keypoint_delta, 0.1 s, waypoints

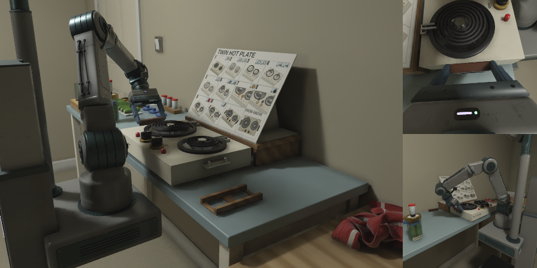R -193 327 1276, 35 76 -55, -84 -1 -54, 95. Base. Camera 412, 0 29 96, 100 0 0

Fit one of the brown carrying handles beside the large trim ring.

R500504500490502495507502506 B501500500
